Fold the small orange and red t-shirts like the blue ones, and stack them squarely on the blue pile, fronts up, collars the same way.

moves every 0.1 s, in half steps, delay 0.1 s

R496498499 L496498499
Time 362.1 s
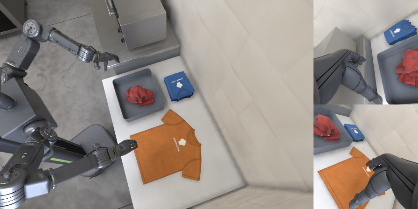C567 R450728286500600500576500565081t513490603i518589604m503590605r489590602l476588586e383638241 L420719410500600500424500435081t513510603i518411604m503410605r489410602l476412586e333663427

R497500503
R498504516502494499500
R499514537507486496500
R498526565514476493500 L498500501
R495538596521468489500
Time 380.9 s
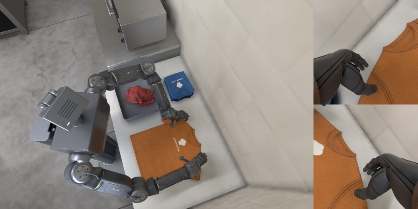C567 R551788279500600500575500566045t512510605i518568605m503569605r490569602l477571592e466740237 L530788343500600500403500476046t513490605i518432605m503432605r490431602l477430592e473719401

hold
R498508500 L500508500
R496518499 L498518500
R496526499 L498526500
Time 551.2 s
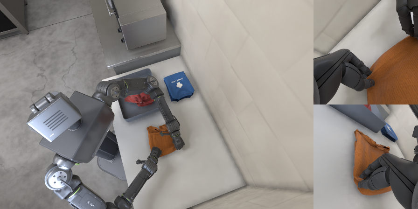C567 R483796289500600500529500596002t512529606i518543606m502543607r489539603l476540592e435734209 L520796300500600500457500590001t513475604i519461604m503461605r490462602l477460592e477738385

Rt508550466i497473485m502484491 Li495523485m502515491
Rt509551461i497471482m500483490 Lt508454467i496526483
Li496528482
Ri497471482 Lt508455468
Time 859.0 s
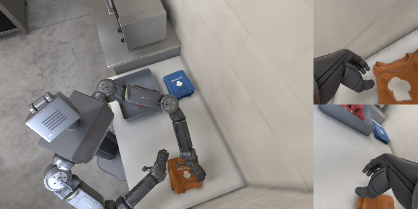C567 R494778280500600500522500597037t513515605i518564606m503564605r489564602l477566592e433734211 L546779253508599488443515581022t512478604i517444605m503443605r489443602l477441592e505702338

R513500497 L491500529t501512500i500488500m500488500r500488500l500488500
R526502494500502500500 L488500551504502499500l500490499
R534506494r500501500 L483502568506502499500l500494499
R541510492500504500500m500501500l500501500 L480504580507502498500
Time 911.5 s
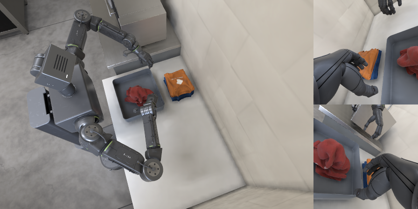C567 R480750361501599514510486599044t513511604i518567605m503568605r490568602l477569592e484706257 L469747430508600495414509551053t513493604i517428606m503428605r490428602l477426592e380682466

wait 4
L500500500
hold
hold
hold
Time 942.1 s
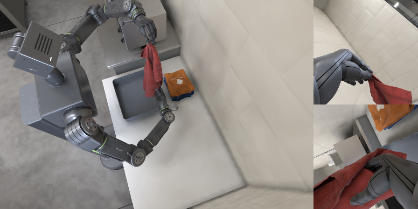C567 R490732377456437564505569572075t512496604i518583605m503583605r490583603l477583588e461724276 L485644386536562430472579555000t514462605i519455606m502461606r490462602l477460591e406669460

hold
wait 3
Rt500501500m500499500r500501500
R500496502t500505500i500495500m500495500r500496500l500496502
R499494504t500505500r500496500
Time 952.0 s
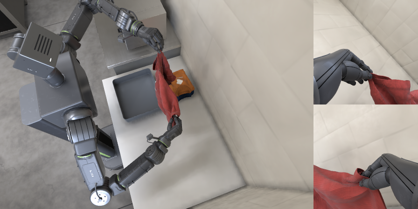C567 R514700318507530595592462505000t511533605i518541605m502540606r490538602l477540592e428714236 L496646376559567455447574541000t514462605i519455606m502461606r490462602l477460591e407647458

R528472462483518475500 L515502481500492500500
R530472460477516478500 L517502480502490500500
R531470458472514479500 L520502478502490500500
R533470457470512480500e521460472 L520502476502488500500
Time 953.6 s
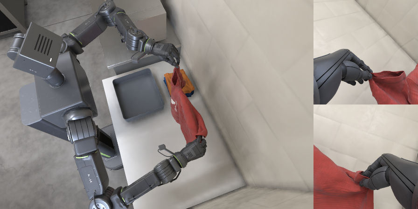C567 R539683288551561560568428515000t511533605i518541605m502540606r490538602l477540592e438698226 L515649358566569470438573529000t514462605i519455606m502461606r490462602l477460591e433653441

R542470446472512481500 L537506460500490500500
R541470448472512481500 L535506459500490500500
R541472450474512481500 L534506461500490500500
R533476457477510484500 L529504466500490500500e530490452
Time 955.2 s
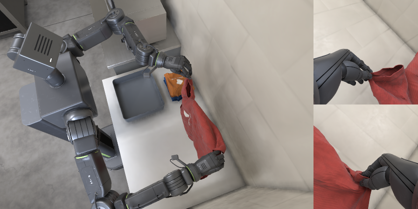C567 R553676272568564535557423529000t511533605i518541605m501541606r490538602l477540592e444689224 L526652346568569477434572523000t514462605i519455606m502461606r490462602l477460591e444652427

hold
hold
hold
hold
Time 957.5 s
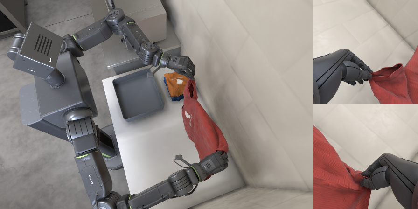C567 R557678272563570533562429533000t511534605i518542605m501541606r490538602l477540592e448682223 L530655347564574479430567524000t514462605i519455606m502461606r490462602l477460591e445651425

R535512498488498522500 L534524502506496516500
R536512496487500521500 L534524502506496518500
R536510494487500521500 L534524502504498517500
R537510493487502519500 L534524502504498517500e514488460
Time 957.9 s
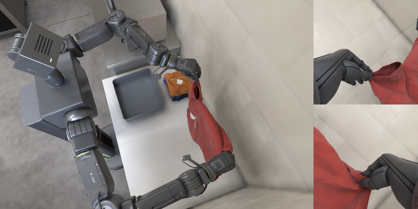C567 R564681272552580529571440538000t511534605i518542605m501541606r490538602l477540592e456661224 L537660347556581483423559525000t514462605i519455606m502461606r490462602l477460591e448649419

R537510493487500519500 L535524500504498516500e515488456
R537512499489500520500 L536524503506498516500
R537514501488498522500 L535524500506496516500
R539514501488498522500 L535524500506496516500
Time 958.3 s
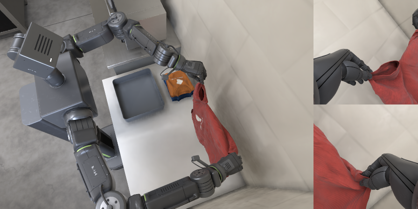C567 R569683270544587524576450542000t511534605i518542605m501541606r490538602l477540592e461650229 L542663347549586485418552525000t514462605i519455606m502461606r490462602l477460591e449647414

R537512501489498520500 L533524500504496516500
R531510501490500516500 L528520503503498513500
R522506503493500513500 L522516503503498511500
R512502503
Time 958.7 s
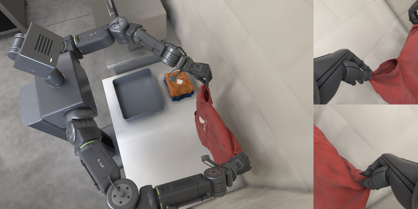C567 R576686270533592519580461545000t511534605i518542605m501541606r490538602l477540592e470645236 L548668347542590488413543525000t514462605i519455606m502461606r490462602l477460591e451648406

hold
R498498501498500501500
L496498501
L496498501
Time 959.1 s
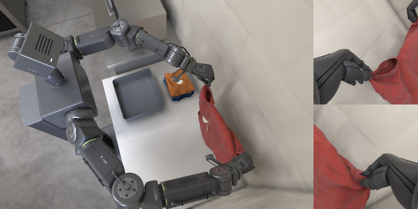C567 R578687270530594518582465546000t511534605i518542605m501541606r490538602l477540592e472644239 L550669347539591489412540525000t514462605i519455606m502461606r490462602l477460591e452648403

hold
hold
hold
hold
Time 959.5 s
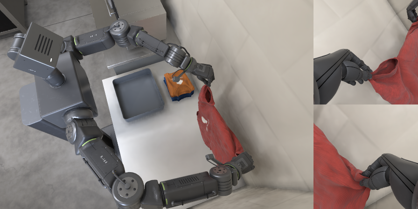C567 R578687270530594517582466546000t511534605i518542605m501541606r490538602l477540592e473644240 L550669347539591489412541525000t514462605i519455606m502461606r490462602l477460591e452648403

R494494509500498498500 L490498508
R493490519503498497500 L484498515
R494486532504496493500 L476498523500496498500
R494482542506494491500 L470500530
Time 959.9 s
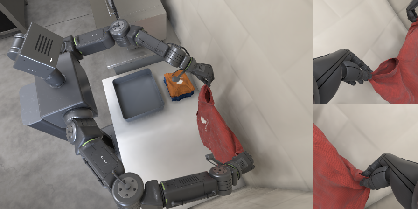C567 R578686271531593518581464546000t511534605i518542605m501541606r490538602l477540592e473644240 L549669348539591489412541525000t514462605i519455606m502461606r490462602l477460591e452648406

R494480548507494489500 L467500533499494498500
R494480550507494489500 L465500535499494498500
R493480552507494489500 L465500535499494498500
R493480552509492490500 L465500535500494498500e484494541
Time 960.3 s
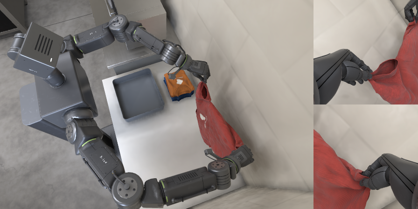C567 R578684278535591522578459547000t511534605i518542605m501541606r490538602l477540592e473644240 L545669353541591490412542522000t514462605i519455606m502461606r490462602l477460591e449648413

R493480552509492490500 L467500535500494498500
R493480552509492490500 L465500535500494498500
R493480552507494489500 L464500537499494498500
R493480552507492487500 L464500537
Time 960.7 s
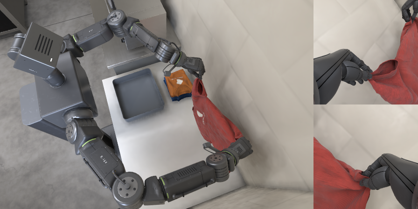C567 R578681286539588528573453549000t511534605i518542605m501541606r490538602l477540592e473645240 L540669358542590492412543519000t514462605i519455606m502461606r490462602l477460591e446647420

R493480552507494487500 L466500537499494498500
R493480552509492488500 L467500535
R494480550509494490500 L465500535500494498500
R496480550507492489500 L465500535500494498500
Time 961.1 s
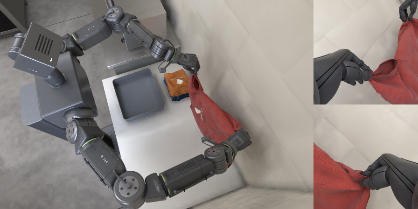C567 R578679293542585532569447549000t511534605i518542605m501541606r490538602l477540592e474645241 L536670363544590492412544517000t514462605i519455606m502461606r490462602l477460591e444648425

R494480550507492489500 L464500537500494498500
R493480552507492489500 L464500537499494498500e477498534
R493480552509494490500 L465500535499494498500
R493480552509494490500 L465500535
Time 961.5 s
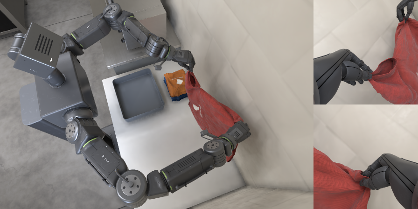C567 R578676302546581537564441550000t511534605i518542605m501541606r490538602l477540592e476647242 L531670369545589494412546514000t514462605i519455606m502461605r490462602l477460591e439648433

R496478550509494488500 L467500535500494498500
R494480550507492489500 L467500535500494498500
R495482544507494489500 L472500530
R495486536 L475500525500496500500
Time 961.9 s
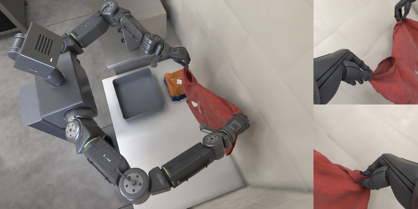C567 R578673310549576542558435549000t511534605i518541605m501541606r490538602l477540592e478649244 L526670374547588495412547511000t514462605i519455606m502461605r490462602l477460591e436648438

R494490523503498495500
L490498508500498500500
L493498502
hold
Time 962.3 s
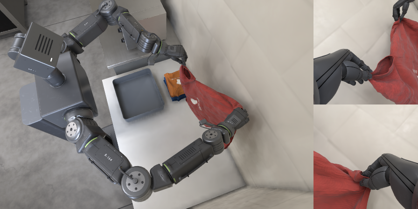C567 R578672313550574544556433549000t511534605i518541605m501541606r490538602l477540592e479650245 L524670376547588495412547510000t514462605i519455606m502461605r490462602l477460591e434649439

hold
hold
hold
hold
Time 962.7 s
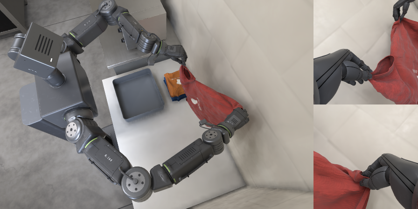C567 R578672313550574544556433549000t511534605i518541605m501541606r490538602l477540592e479650245 L524670376547588496412547509000t514462605i519455606m502461605r490462602l477460591e434649439

hold
R495494503e506494508
Re506494508
hold
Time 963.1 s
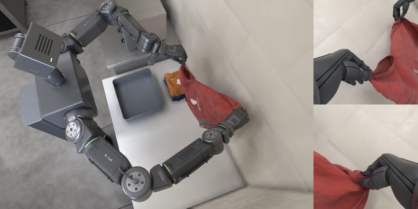C567 R578672313550574545556433548000t511534605i518541605m501541606r490538602l477540592e479649245 L524670376547588496412547509000t514462605i519455606m502461605r490462602l477460591e434649439

R496496501
hold
hold
hold
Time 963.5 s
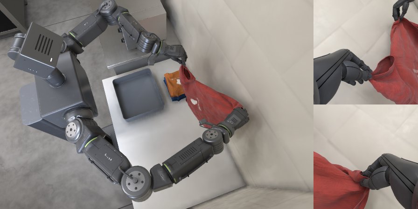C567 R578671314550574544556433549000t511534605i518541605m501541606r490538602l477540592e479649245 L524670376547588496412547509000t514462605i519455606m502461605r490462602l477460591e434649439

hold
hold
hold
hold
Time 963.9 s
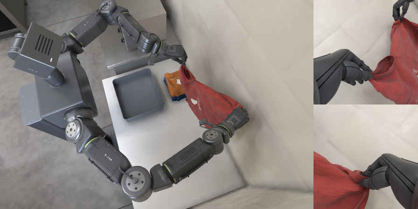C567 R578671313550574544556433549000t511534605i518541605m501541606r490538602l477540592e479649245 L524670376547588496412547509000t514462605i519455606m502461605r490462602l477460591e434649439

hold
hold
hold
R495498511500498500500 L494498509 B500499498
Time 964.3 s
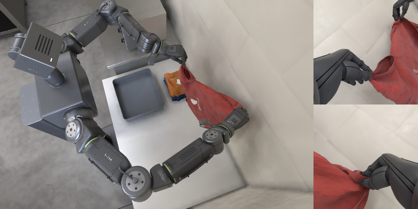C567 R578671313550574544556433549000t511534605i518541605m501541606r490538602l477540592e479649245 L524670376547588496412547509000t514462605i519455606m502461605r490462602l477460591e434649439

R494498525500496500500 L489498520500496500500 B500498493
R494496542500494500500 L484498533500494500500 B501496488
R493496552500494498500 L480498540500494500500 B501495486
R495496554500494500500 L480498540500494500500 B501495487
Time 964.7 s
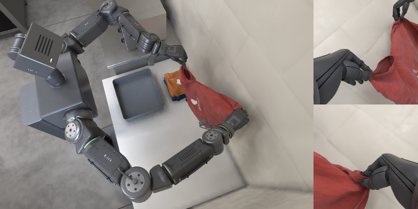C567 R577671312550574544556433548000t511534605i518541605m501541606r490538602l477540592e479649243 L524670375547588495412547510000t514462605i519455606m502461605r490462602l477460591e436649439

R495498544 L484500533 B501497490
R493496529498496500500 L488498524500496500500
hold
hold
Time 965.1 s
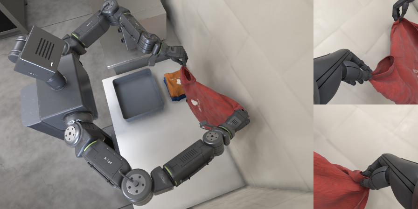C567 R578672312550574544556433548000t511534605i518541605m501541606r490538602l477540592e479648243 L524670375546588495412547510000t514462605i519455606m502461605r490462602l477460591e436649440

hold
R496498499 L497498497
hold
hold
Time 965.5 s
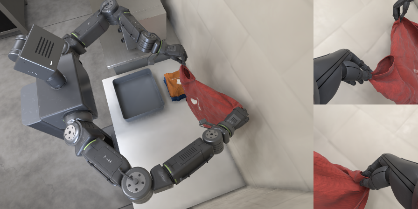C567 R577671314550574544556433549000t511534605i518541605m501541606r490538602l477540592e479648244 L524670376546588496412547509000t514462605i519455606m502461605r490462602l477460591e436649440

hold
hold
hold
hold
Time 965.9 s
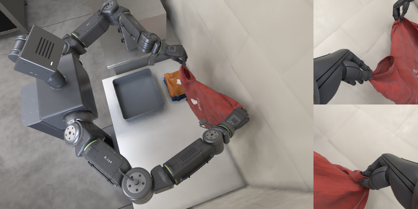C567 R578671313550574544556433549000t511534605i518541605m501541606r490538602l477540592e479648244 L524670376546588496412547509000t514462605i519455606m502461605r490462602l477460591e436649440

hold
hold
hold
hold
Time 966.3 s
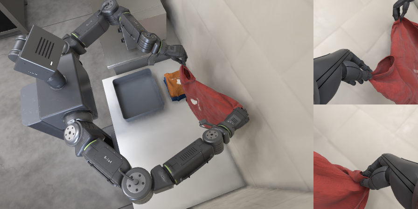C567 R578671313550574544556433549000t511534605i518541605m501541606r490538602l477540592e479648244 L524670376546588496412547509000t514462605i519455606m502461605r490462602l477460591e436649440

hold
hold
hold
hold
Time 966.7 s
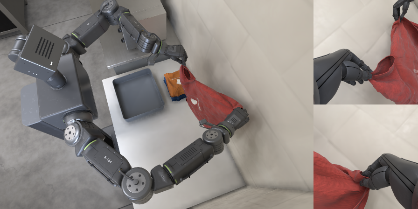C567 R578671313550574544556433549000t511534605i518541605m501541606r490538602l477540592e479648244 L524670376546588496412547509000t514462605i519455606m502461605r490462602l477460591e436649440

hold
hold
hold
R489498495 L495496497
R482498487500502500500 L492492492499502498500
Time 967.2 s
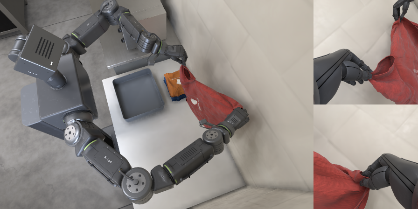C567 R578671313550574544556433549000t511534605i518541605m501541606r490538602l477540592e479648244 L524670376546588496412547509000t514462605i519455606m502461605r490462602l477460591e436649440

R473498475498504501500 L488488483499504496500
R467496465 L485484478498506493500
R462496460497504503500 L482482473498506491500
R459496459497506503500 L480482471498506491500
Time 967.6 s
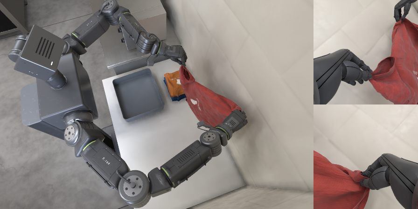C567 R575672310551575543557434549000t511534605i518541605m501541606r490538602l477540592e477646241 L523669374548588494413548510000t514462605i519455606m502461605r490462602l477460591e436649440

R459498459497506503500e465486467 L482484471498506491500
R459498457497506503500 L482484471498506491500
R461500458497504503500 L485484470498506491500
R461498458497506503500 L485484470498506491500
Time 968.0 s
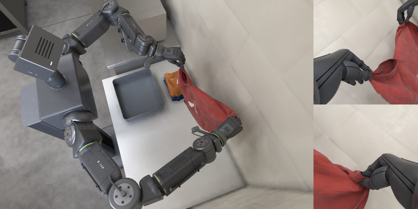C567 R569671303551576541559435548000t511534605i518541605m501541606r490538602l477540592e471644235 L521666369552585492416552513000t514462605i519455606m502461605r490462602l477460591e437649439

R459498457498506500500 L483486469498508493500
R459498457501506496500 L483488469499508494500
R457502457504506493500 L483488469499508494500
R457504457507506489500 L483488469499506494500
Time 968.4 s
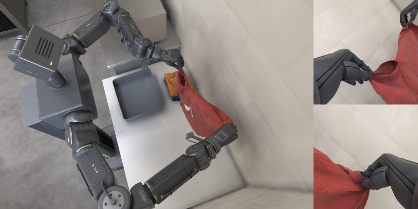C567 R564672296552576538561436546000t511534605i518542605m501541606r490538602l477540592e464642230 L519664364555583489418556515000t514462605i519455606m502461605r490462602l477460591e438649438

R458506455509508488500 L483488467498506493500
R459508457510508486500 L483488467497506495500
R461510459510506486500 L485490470497506495500
R463510464509506488500 L486490474499506496500e507492489
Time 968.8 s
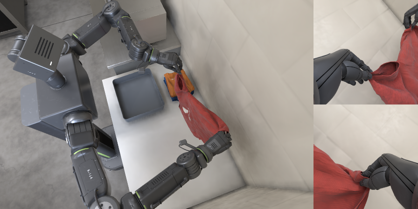C567 R558673289558571539559430541000t511534605i518541605m501541606r490538602l477540592e457647223 L517662359557581487421558518000t514462605i519455606m502461606r490462602l477460591e440649436

R466510469509506488500 L487492476499506496500
R469508474507504489500 L489492479
R471508474507504489500 L489494479499504496500
R473510477506504491500 L488494481
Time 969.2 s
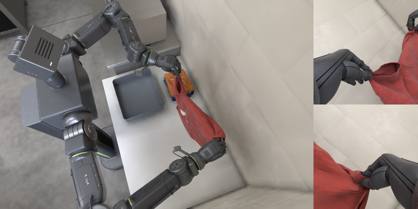C567 R554674283564565540555424535000t511534605i518541605m501541606r490538602l477540592e450655219 L516661354558580485422560520000t514462605i519455606m502461606r490462602l477460591e440649435

R475510475504504493500e478502490 L490494483499504496500
R478508480503502495500 L491494485
hold
hold
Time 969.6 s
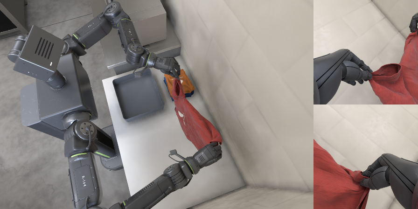C567 R550676279568561541552421532000t511534605i518541605m501541606r490538602l477540592e445655217 L515660351559579483424562521000t514462605i519455606m502461606r490462602l477460591e442649433

hold
hold
hold
hold
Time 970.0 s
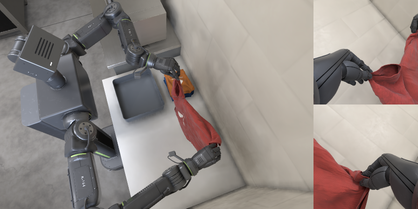C567 R550676279568561541552420532000t511534605i518541605m501541606r490538602l477540592e445655217 L515660351559579483424562521000t514462605i519455606m502461606r490462602l477460591e442649433

hold
R496498501e502514499
Re501524496
hold
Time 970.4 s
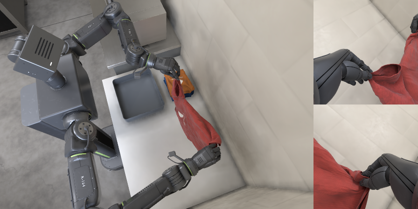C567 R550676278568561541552420532000t511534605i518541605m501541606r490538602l477540592e445656216 L515660351559579483424562521000t514462605i519455606m502461606r490462602l477460591e442649433

Re500526498 Le502500499
hold
Re502526500 Le503500497
hold
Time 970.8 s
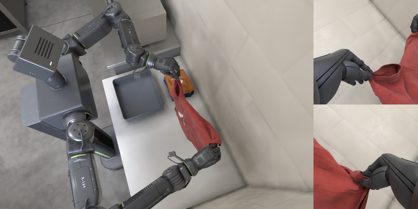C567 R550676278568560541552420532000t511534605i518541605m501541606r490538602l477540592e444659216 L515660350559579483424562521000t514462605i519455606m502461606r490462602l477460591e442648433

Re502524500 Le500500500
hold
Re502522500 Le502500499
hold
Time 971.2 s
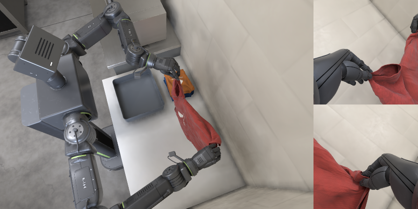C567 R550676278568561541552420532000t511534605i518541605m501541606r490538602l477540592e444662216 L515660350559579483424562521000t514462605i519455606m502461606r490462602l477460591e442648433

Re501516502
hold
hold
hold
